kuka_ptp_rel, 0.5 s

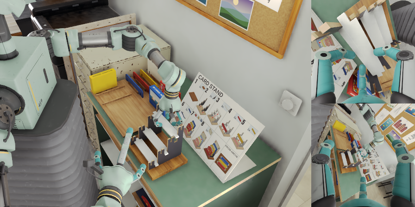R joints 23 55 -2 103 164 -93 43, 423 -252 366, 8 99 -11, 97 -5 25, 142, tips 0 -82 147, 71 41 147, -71 41 147. L joints 90 20 -101 76 126 -94 116, 561 91 159, -7 -5 -100, -83 -55 9, 44, tips 0 35 135, 23 -15 132, -22 -15 131. Torso joints 452. Base. Camera 527 -798 1017, -2 76 -64, 100 3 1

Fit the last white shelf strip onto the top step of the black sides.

L: PTP_REL {A1 -2.79, A2 -0.53, A3 -0.12, A4 -1.53, A5 -2.83, A6 2.08, A7 -1.52}
L: GRIP(29.2)
